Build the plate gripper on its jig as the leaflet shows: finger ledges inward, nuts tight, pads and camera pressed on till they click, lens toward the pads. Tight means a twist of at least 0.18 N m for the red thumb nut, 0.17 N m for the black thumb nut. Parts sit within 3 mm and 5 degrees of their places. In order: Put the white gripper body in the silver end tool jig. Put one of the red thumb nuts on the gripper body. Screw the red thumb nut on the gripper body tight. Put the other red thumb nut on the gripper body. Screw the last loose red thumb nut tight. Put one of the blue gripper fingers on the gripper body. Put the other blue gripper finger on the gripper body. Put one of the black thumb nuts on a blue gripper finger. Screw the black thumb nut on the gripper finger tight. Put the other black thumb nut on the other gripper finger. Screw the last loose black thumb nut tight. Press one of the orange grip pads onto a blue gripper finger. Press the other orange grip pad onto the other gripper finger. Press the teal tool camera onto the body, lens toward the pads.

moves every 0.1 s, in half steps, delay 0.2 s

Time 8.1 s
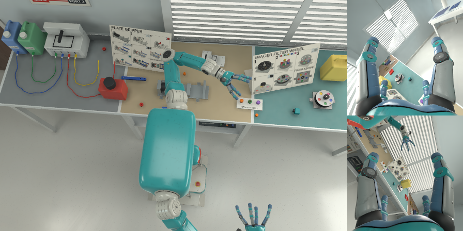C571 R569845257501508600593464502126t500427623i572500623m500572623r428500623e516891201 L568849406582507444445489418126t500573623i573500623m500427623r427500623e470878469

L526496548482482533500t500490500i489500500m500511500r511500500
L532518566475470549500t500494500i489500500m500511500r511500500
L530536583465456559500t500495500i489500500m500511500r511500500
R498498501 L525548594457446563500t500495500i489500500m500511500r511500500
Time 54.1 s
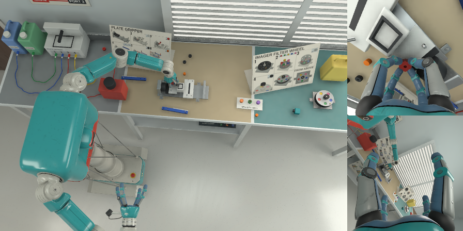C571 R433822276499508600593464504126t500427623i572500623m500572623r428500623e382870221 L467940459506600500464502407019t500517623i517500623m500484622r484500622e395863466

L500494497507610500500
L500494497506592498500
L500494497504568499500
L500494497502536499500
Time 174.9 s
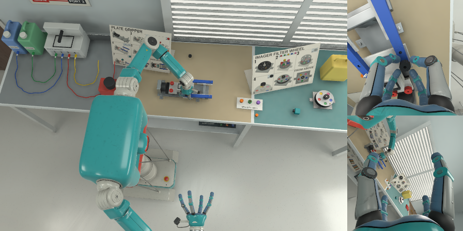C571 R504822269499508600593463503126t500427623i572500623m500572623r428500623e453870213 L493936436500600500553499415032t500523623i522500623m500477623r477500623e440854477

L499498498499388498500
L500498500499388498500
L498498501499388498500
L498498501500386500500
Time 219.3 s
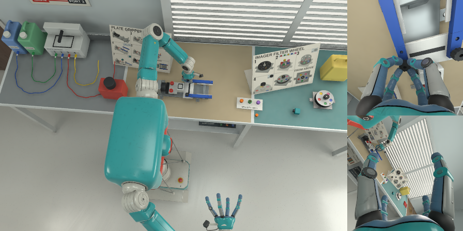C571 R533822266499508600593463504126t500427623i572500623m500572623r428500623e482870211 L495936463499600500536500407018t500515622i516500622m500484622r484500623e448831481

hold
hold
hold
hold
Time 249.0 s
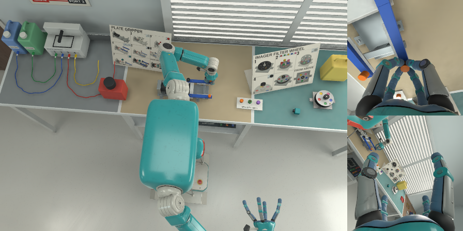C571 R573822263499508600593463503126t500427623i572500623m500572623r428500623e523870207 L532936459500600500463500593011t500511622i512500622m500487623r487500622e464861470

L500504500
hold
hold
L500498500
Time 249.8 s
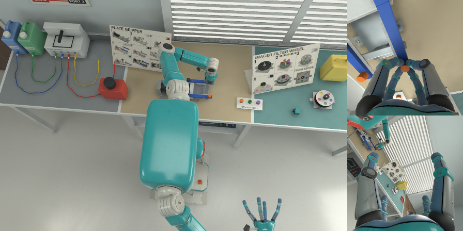C571 R573822263499508600593463503126t500427623i572500623m500572623r428500623e523870207 L532937459500600500463500593011t500511622i512500622m500487622r487500622e464861470

hold
L500502500
L500506500
L500508500t500480487m499529479
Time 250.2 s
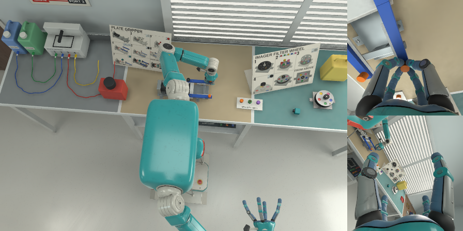C571 R573822262499508600593463503126t500427623i572500623m500572623r428500623e523870207 L532937459500600500463500593011t500511622i512500622m500487622r487500622e464861470

L500512500
L498516501
L498520501
L500522500
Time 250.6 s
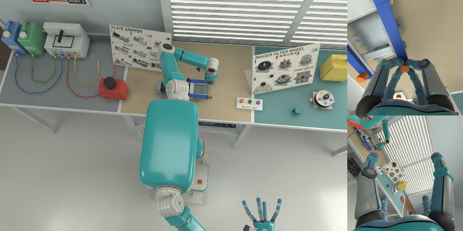C571 R573822262499508600593463503126t500427623i572500623m500572623r428500623e523870207 L532937459500600500463500593011t500511622i512500622m500487622r487500622e464862469

L500524500
L501500502
hold
hold
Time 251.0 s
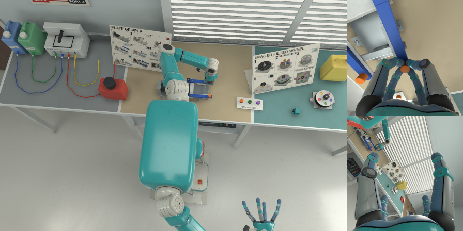C571 R573822262499508600593463503126t500427623i572500623m500572623r428500623e523870207 L532937459500600500463500593011t500511622i512500622m500487622r487500622e464862469

hold
hold
hold
L498500501
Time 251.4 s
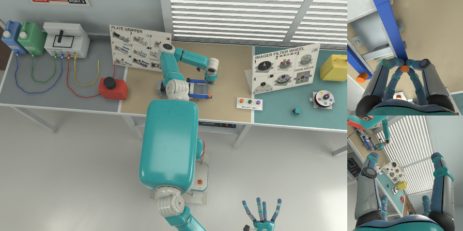C571 R573822262499508600593463503126t500427623i572500623m500572623r428500623e523870207 L532937459500600500463500593011t500511622i512500622m500487622r487500622e464862469

L498498501
L500496500
hold
L500494500
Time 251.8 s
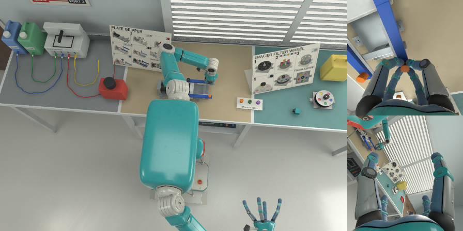C571 R573822263499508600593463503126t500427623i572500623m500572623r428500623e523870207 L532937459500600500463500593011t500511622i512500622m500487622r487500622e464862469

hold
hold
hold
hold
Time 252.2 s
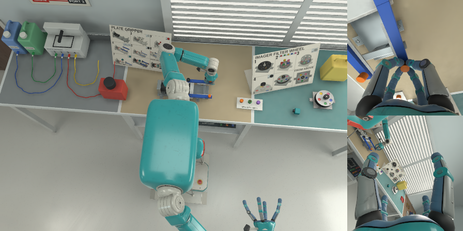C571 R573822263499508600593463503126t500427623i572500623m500572623r428500623e523870207 L532937459500600500463500593011t500511622i512500622m500487622r487500622e464861469

L500498500
hold
hold
hold
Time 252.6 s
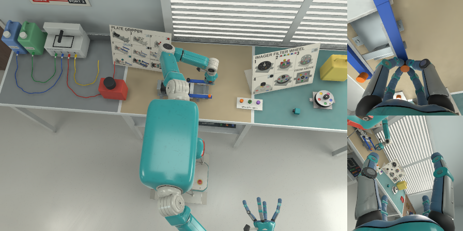C571 R573822262499508600593463503126t500427623i572500623m500572623r428500623e523870207 L532937459500600500463500593011t500511622i512500622m500487622r487500622e464862469

Lt500487493i482500489m500519489r518500489
L500494500t500498499i496500499m500504499r503500499
Lt500501500i501500500m500499500r499500500
Lt500502500i502500500m500498500r498500500
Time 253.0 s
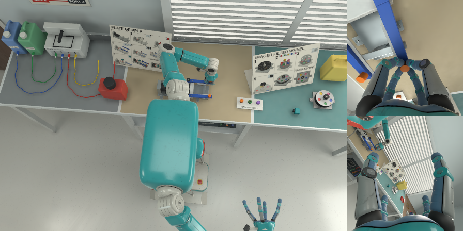C571 R573822263499508600593463503126t500427623i572500623m500572623r428500623e523870207 L532937459500600500463500593013t500512623i513500622m500486623r486500622e464861469

Lt500503499i503500499m500497499r497500499
Lt500506499i506500499m500494499r494500499
Lt500508500i508500500m500493500r493500500
Li506500501m500495501r495500501
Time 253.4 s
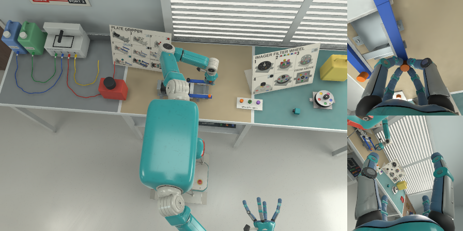C571 R573822263499508600593463503126t500427623i572500623m500572623r428500623e523870207 L532937459500600500463500593020t500516622i517500622m500483622r483500622e464861470

Lr497500501
hold
hold
L498498501
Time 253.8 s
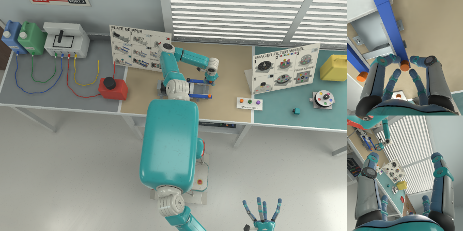C571 R573822263499508600593463503126t500427623i572500623m500572623r428500623e523870207 L532937459500600500463500593031t500523623i522500623m500478623r478500623e464861470

hold
L498496501
L499488498
L502472496
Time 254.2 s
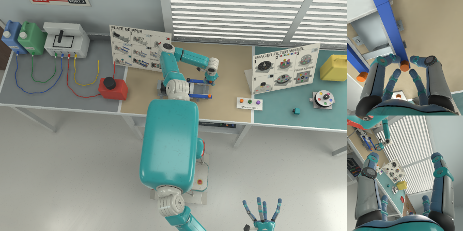C571 R573822263499508600593463503126t500427623i572500623m500572623r428500623e523870207 L532937459500600500463500593032t500523623i522500623m500478623r478500623e464861470

L514460492500502497500
L536456481499504488500
L558454467499506478500
L573454457499508468500
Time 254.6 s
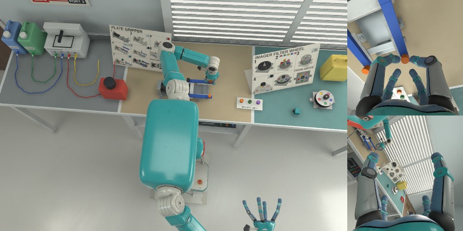C571 R573822263499508600593463503126t500427623i572500623m500572623r428500623e523870207 L535930457504600499464502593032t500523623i522500623m500478623r478500623e465859471

L582454453497510460500
L585450451498510454500
L584444449500512450500
L581440449501512449500e510534487
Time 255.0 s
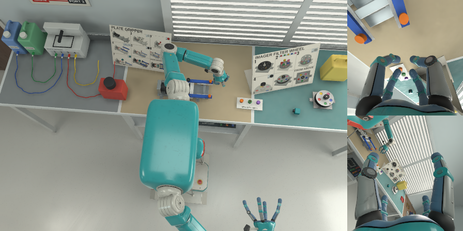C571 R573822263499508600593463503126t500427623i572500623m500572623r428500623e523870207 L554920448531595497472512595032t500523623i522500623m500478623r478500623e468864469

L575438451501512449500e512534486
L567436452501510452500
L554438459502508456500
L542446466504506462500
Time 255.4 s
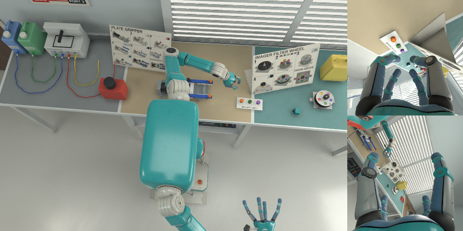C571 R573822263499508600593464503126t500427623i572500623m500572623r428500623e523870207 L572906437563577495486518597032t500523623i522500623m500478623r478500623e471872466

L529458476504506472500
L513478490502502486500
L502492499499500496500
hold
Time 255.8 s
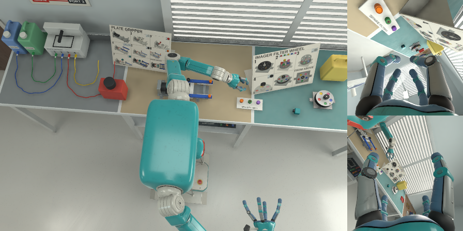C571 R573822262499508600593463503126t500427623i572500623m500572623r428500623e523870207 L579898432578563494494518598032t500523623i522500623m500478623r478500623e472878463

hold
B502500500
B509500500
B520500500
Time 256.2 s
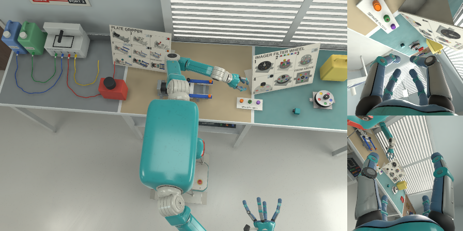C571 R573822262499508600593463503126t500427623i572500623m500572623r428500623e523870207 L579897432578562493494518598032t500523623i522500623m500478623r478500623e473878463

B532500501
B543500501
B552500501
B559500502
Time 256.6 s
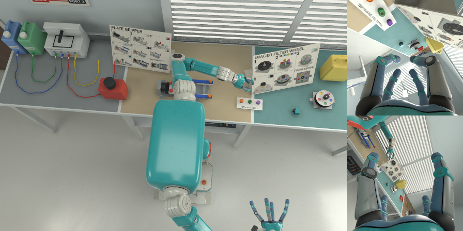C571 R586822261499508600593463503126t500427623i572500623m500572623r428500623e536870206 L592897430578562493494518598032t500523623i522500623m500478623r478500623e486878462

B562500502
B565500503
B564501503
B561501503
